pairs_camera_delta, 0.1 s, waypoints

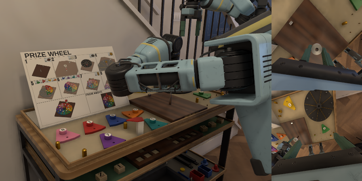R 280 -292 1178, -2 96 29, 77 -17 61, 110. L 161 -16 1048, 7 86 50, 94 12 -32, 34. Base. Camera 408, 2 -95 -30

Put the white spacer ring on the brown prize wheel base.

R: position x=+1 y=-1 z=+0 rotation rx=+0.5 ry=+0.0 rz=+0.3 | L: position x=-1 y=+17 z=+6 rotation rx=+0.1 ry=+0.3 rz=+0.6 grip=-12 | base forward=+0 left=+0 turn_left=+0.0
